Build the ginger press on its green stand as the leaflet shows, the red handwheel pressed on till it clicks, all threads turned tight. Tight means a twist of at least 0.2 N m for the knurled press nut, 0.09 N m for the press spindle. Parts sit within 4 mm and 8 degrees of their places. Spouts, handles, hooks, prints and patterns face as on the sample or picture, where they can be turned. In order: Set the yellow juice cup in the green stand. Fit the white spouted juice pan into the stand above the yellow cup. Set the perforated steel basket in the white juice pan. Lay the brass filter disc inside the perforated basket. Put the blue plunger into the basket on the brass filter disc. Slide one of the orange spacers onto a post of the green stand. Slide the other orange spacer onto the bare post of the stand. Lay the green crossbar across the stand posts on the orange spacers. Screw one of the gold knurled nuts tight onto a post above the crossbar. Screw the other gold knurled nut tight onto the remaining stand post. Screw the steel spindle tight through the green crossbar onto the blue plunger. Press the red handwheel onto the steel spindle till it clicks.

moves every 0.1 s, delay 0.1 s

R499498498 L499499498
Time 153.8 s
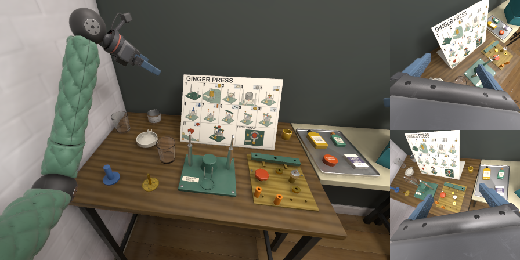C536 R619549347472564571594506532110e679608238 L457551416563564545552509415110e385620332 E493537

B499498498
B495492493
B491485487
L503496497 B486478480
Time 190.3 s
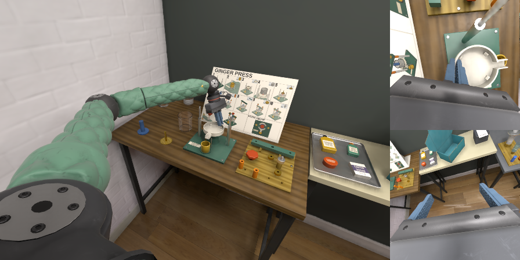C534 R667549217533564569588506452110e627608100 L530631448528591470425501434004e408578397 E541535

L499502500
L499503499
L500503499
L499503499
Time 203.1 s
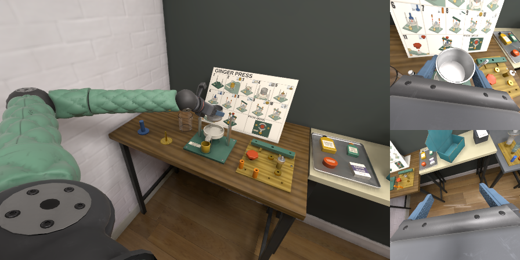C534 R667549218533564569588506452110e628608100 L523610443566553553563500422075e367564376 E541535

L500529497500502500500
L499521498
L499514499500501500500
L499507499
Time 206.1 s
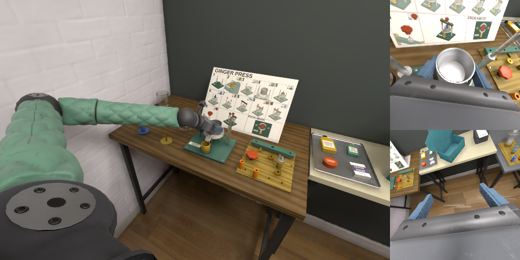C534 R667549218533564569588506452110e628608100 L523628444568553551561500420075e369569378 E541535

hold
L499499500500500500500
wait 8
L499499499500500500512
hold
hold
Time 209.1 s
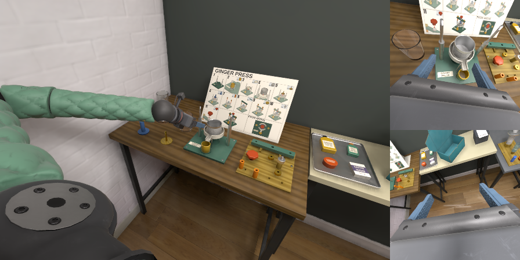C534 R667549218533564569588506452110e628608100 L492614428555559558573499432087e345546354 E541535

L447514507496492503500e481485473
L448515516497492503500
L452516522497492503500
L454518526497492503500
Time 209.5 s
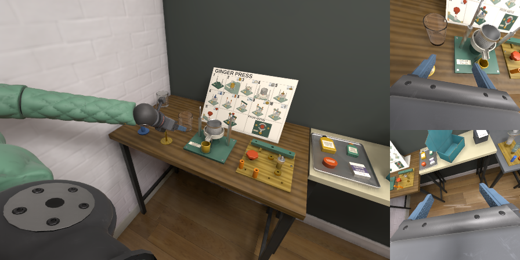C534 R668549218533564569588506452110e629608101 L470620432545565561581499441087e339540344 E541535

L464520524497493502500
L475521521498494502500
L487519514498495502500
L496514507499496502500
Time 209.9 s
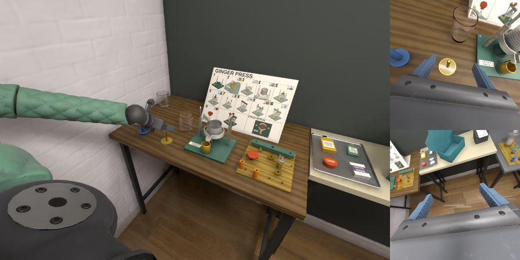C534 R668549218533564569588506452110e629608100 L456629442537568562586499449087e340540345 E541535

L499507503
L500503501
hold
hold
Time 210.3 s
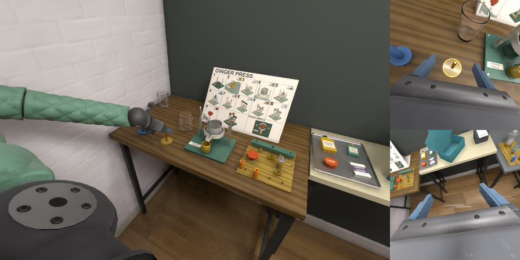C534 R667549218533564569588506452110e629608100 L456633444535569563587500451087e340542346 E541535

hold
hold
hold
L501504501500500500460
L503510503500500500460
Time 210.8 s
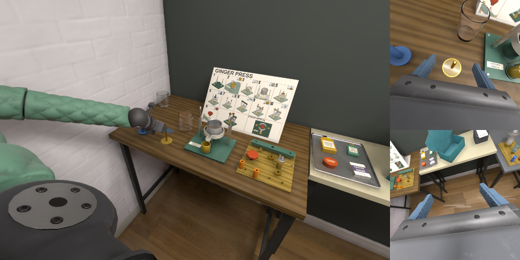C534 R668549218533564569588506452110e629608100 L456634444535569563587500451083e341542347 E541535

L504514505500499500460
L503515505500499500474
L503513504
L502509502
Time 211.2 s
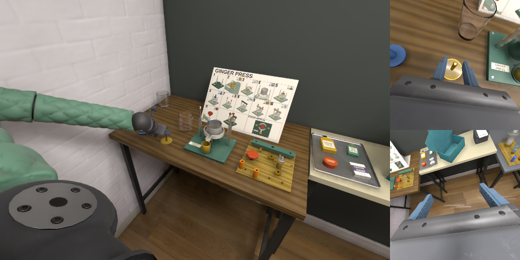C534 R668549218533564569588506452110e629608100 L458640446534570563588500452035e343546351 E541535

L501504501
L500502500
hold
hold
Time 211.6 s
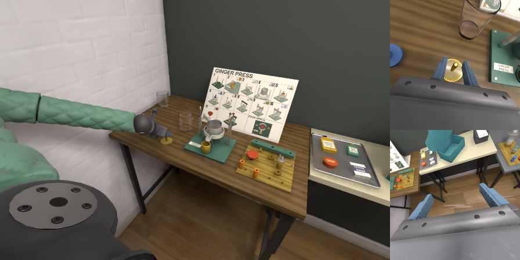C534 R667549218533564569588506452110e629608100 L458642447534570563588500452035e344547352 E541535

hold
L500498499500500500465
hold
hold
hold
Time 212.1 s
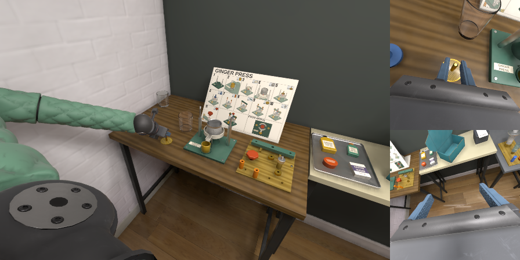C534 R667549218533564569588506452110e629608100 L458642447534570563588500452009e344547352 E541535

hold
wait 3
L500494499
L500489499
L500487499
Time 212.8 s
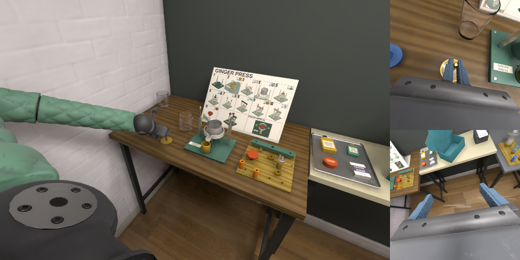C534 R667549218533564569588506452110e629608100 L458641447534570563588500452009e344546352 E541535

L500485498500501499500
L504477496500502499500
L509468493500502500500
L520465487500503500500
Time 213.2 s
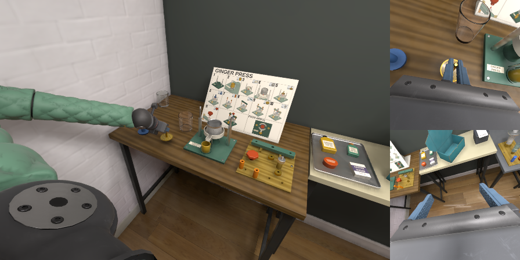C534 R667549218533564569588506452110e629608100 L460632446536570562587500450009e342544349 E541535

L531465481500503500500
L536468477500503500500
L538469477500504500500
L539471480500504500500
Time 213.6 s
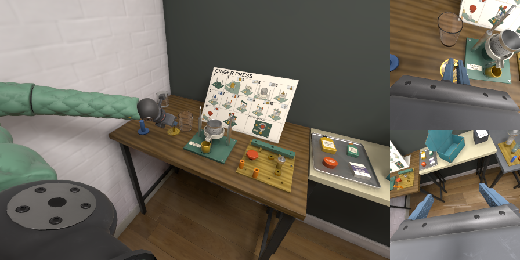C534 R668549218533564569588506452110e629608100 L474618437539570560584500446009e344545352 E541535

L541472484500504500500
L545474489500504500500
L547477496500504499500
L547483505501503499500
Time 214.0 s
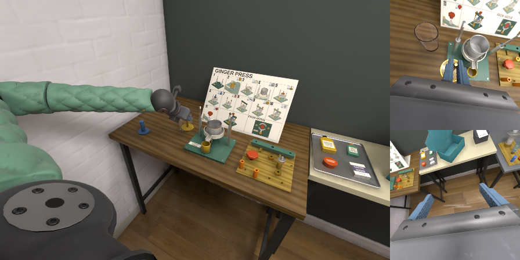C534 R667549218533564569588506452110e628608100 L493608433542570557581500441009e352552362 E541535

L548485512501503500500
L547489517500503500500
L545492519500504500500e541522534
L537497517
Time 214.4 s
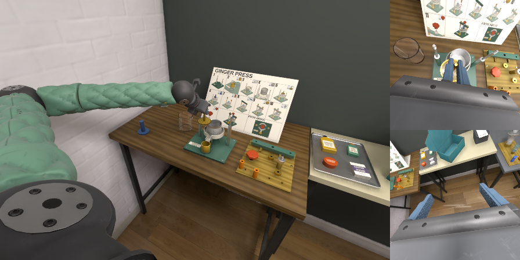C534 R667549218533565569588506452110e628608100 L514604439545570555578500437009e367563376 E541535

L528501512501502499500
L515506506500502499500
L505507503500502500500
L500506500
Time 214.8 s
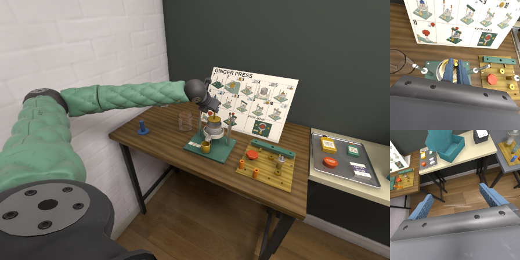C534 R667549218533564569588506452110e628608100 L522606443547570554576500435009e374566381 E541535

L499504499
L499502499
hold
hold
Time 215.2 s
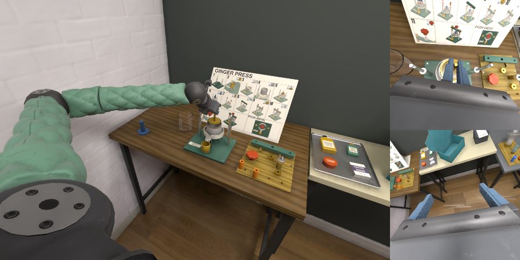C534 R667549218533564569588506452110e628608100 L522608443547570554576500435009e374567381 E541535

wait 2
L499499499
L500501499501500499500
L500503499
L499504499
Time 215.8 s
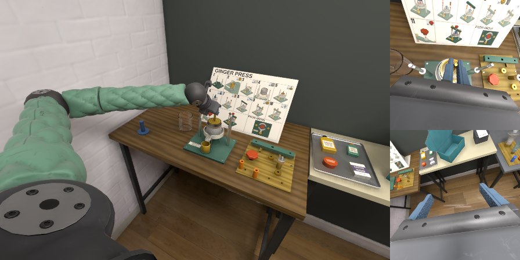C534 R667549218533564569588506452110e628608100 L522609443547569555576500435009e374567381 E541535

L499503499
L499503499
L499504499
L499504499
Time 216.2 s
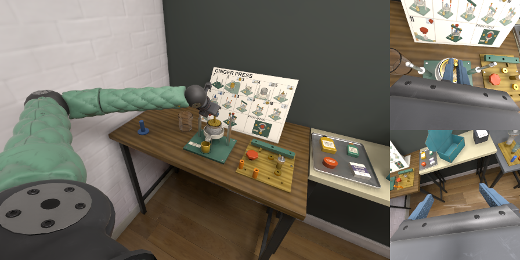C534 R667549218533564569588506452110e628608100 L522611443547569555576500435009e374568381 E541535

L499504499
L499504499
L499504499
L499504500
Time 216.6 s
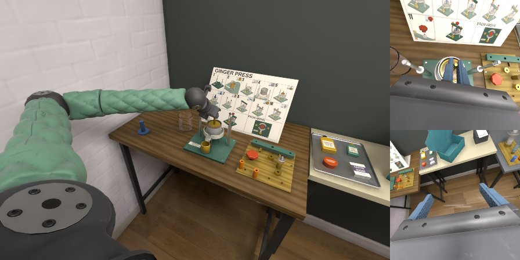C534 R667549218533564569588506452110e628608100 L522614443547569554576500435009e374568381 E541535

L499503500
L499503499
L499503499
L500504499
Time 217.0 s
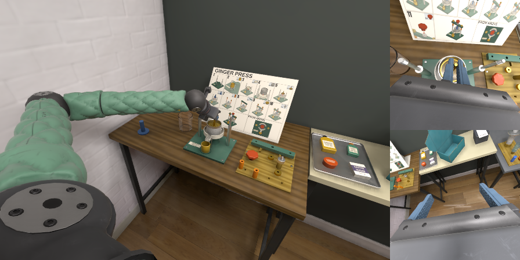C534 R667549218533564569588506452110e628608100 L522616443547569555576500435009e374569381 E541535

L500504499
L499504499
L499504499
L499503499
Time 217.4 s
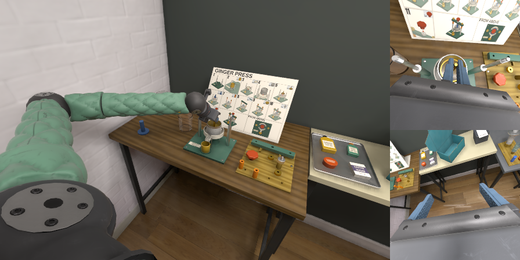C534 R667549218533564569588506452110e628608100 L522618443547569554576500435009e374570381 E541535

L499503499
L499503500
L499504500
L499504499
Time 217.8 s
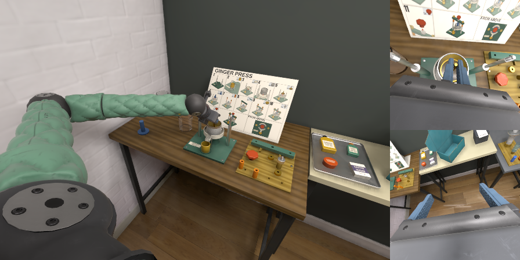C534 R667549218533564569588506452110e628608100 L522621443547569554576500435009e374570381 E541535

L499504499
L499504499
L499504499
L500503499
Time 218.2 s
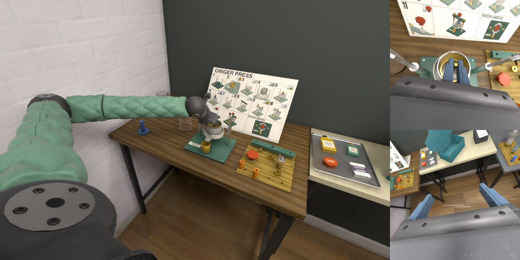C534 R667549218533564569588506452110e628608100 L522623443547569555576500435009e374571381 E541535

L500502499
hold
L499499499
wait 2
L499500499500500500511
hold
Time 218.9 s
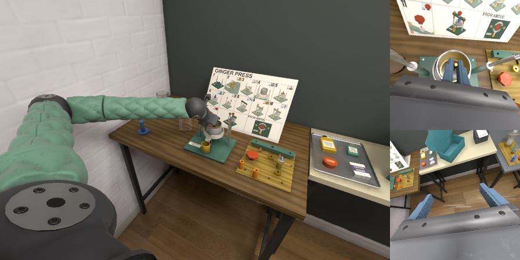C534 R667549218533564569588506452110e628608100 L522624443547569555576500435009e375571381 E541535

hold
hold
hold
hold
L499492499
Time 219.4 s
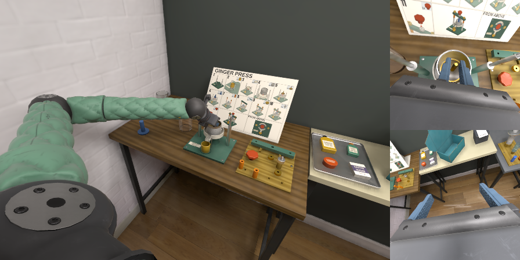C534 R667549218533564569588506452110e628608100 L522624443547569554576500435020e375571381 E541535

L499486499
L498481498
L498480498
L498483499
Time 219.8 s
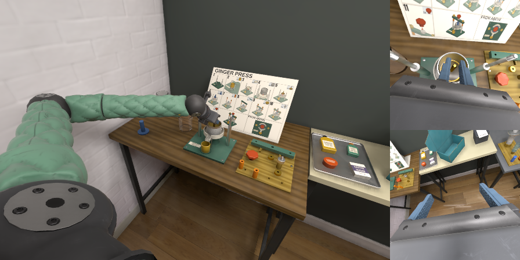C534 R667549218533564569588506452110e628608100 L522618443547569554576500435020e374570381 E541535

L499487499
L499492499
L499495499
hold
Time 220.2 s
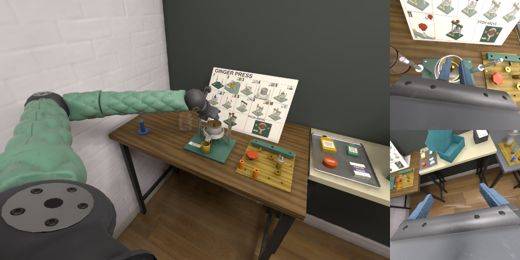C534 R667549218533564569588506452110e628608100 L521614443547569554576500435020e374569381 E541535

L499498499
hold
hold
L492499499500499500528
L483499497500498500500
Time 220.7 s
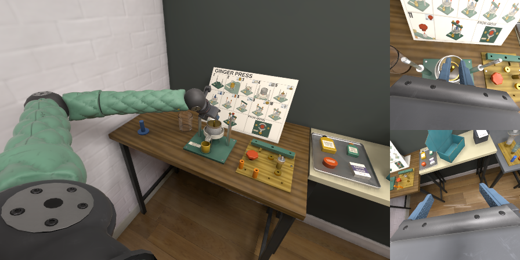C534 R667549218533564569588506452110e628608100 L520614443547569555576500435020e373568380 E541535

L471499495500497500500
L460499494500496500500
L452500495500496500500
L450501495500495500500
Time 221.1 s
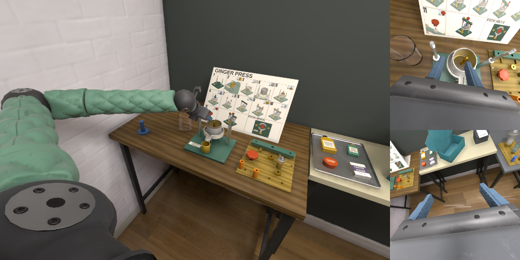C534 R667549218533564569588506452110e628608100 L505614441544569557579500439048e361561371 E541535

L448501496500494500500
L448501497500495500500
L448501500500495500500e473478470
L447502501500494500500
